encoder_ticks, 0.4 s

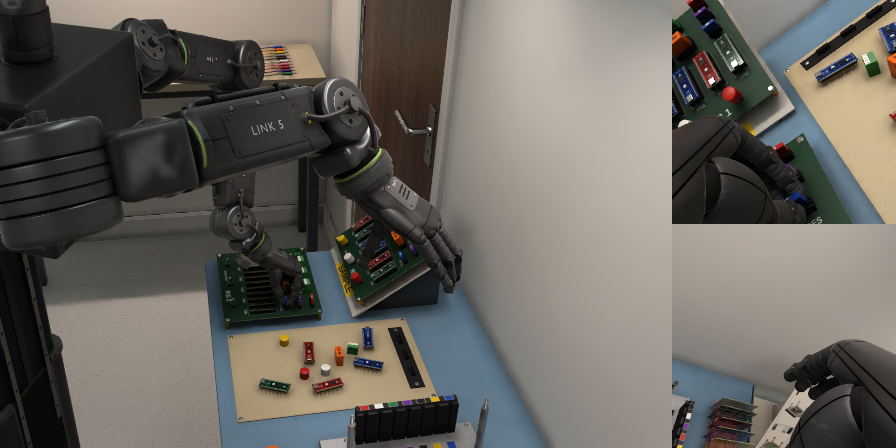R joints 122 34 -112 104 79 -67 73, 560 -101 503, 0 0 -100, 100 0 0, 81, tips 13 -10 103, 18 89 104, 3 90 105, -11 90 102, -24 88 86. L joints 36 71 -115 107 -27 -53 147, 273 373 42, 6 -11 -99, -88 -48 0, 0, tips 11 -33 105, 19 -45 105, 4 -45 105, -8 -36 47, -19 -35 43. Torso joints 922. Base. Camera 640 -829 1020, -19 82 -54, 97 24 3
3435,2435,771,3230,2949,1286,2878,81,13,-10,103,18,89,104,3,90,105,-11,90,102,-24,88,86,2455,2859,744,3262,1738,1445,3726,0,11,-33,105,19,-45,105,4,-45,105,-8,-36,47,-19,-35,43,922,0,0,2048

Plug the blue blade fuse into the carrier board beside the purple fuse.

3435,2434,771,3230,2949,1286,2878,81,13,-10,103,18,89,104,3,90,105,-11,90,102,-24,88,86,2455,2857,744,3259,1740,1445,3726,5,11,-30,105,19,-48,105,7,-49,105,-8,-36,47,-18,-35,43,922,0,0,2048
